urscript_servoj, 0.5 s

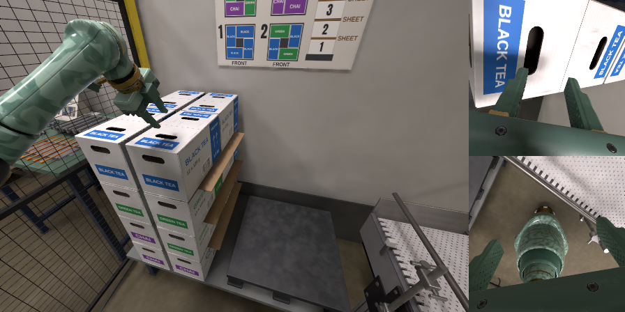R joints 55 123 -33 129 -95 106 -156, 272 -449 796, 0 1 -100, -65 -76 -1, 110. L joints 96 59 -53 97 113 -119 -18, 582 377 862, 53 0 -85, 85 1 53, 44. Torso joints 274. Base. Head 17 33. Camera 177 26 1048, 80 25 -55, 29 -96 0
servoj([0.9671, 2.1542, -0.5812, 2.2575, -1.6612, 1.8535, -2.7219]) # right
rq_move(0) # right
servoj([1.6817, 1.0366, -0.9237, 1.6896, 1.9808, -2.0842, -0.3216]) # left
rq_move(153) # left
set_torso([0.274])
set_base([0.000, 0.000, 0.0000])
set_head([0.2984, 0.5802])

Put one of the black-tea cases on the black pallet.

servoj([1.6019, 1.0073, -0.9096, 1.6291, 1.8636, -1.9906, -0.4031]) # left
set_base([0.000, 0.000, -0.0001])
set_head([0.2966, 0.5772])
